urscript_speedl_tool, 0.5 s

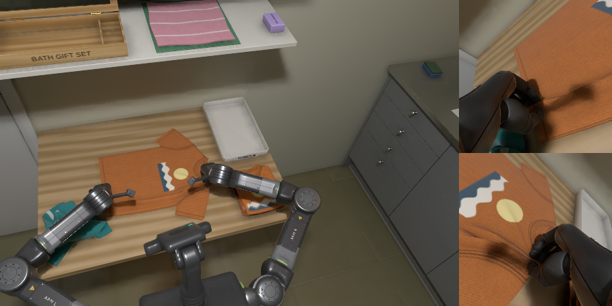R 20 1230 844, 0 100 1, -31 -1 95, 8, tips 16 40 122, 20 62 124, 4 63 124, -12 61 122, -28 63 109. L -343 1230 727, 0 100 1, 31 0 -95, 5, tips 16 -41 122, 21 -59 124, 4 -62 124, -12 -59 122, -28 -61 109. Base. Camera 1244, 7 77 63, 100 -9 0

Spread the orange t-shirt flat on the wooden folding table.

speedl(in_tool([0.001, 0.001, 0.002, 0.00, 0.00, 0.00]), a=5) # right
rq_move(255) # right
set_thumb([0.004, 0.032, -0.014]) # right
set_index([-0.001, -0.020, -0.007]) # right
set_middle([0.000, -0.015, -0.004]) # right
set_ring([0.000, -0.007, 0.000]) # right
set_little([0.000, -0.007, 0.000]) # right
speedl(in_tool([0.000, -0.001, -0.001, 0.00, 0.00, 0.00]), a=5) # left
rq_move(255) # left
set_thumb([0.005, -0.043, -0.018]) # left
set_index([-0.002, 0.025, -0.009]) # left
set_middle([0.000, 0.016, -0.004]) # left
set_ring([0.000, 0.002, 0.000]) # left
set_little([0.000, 0.003, 0.000]) # left
set_base([0.000, 0.000, 0.000])
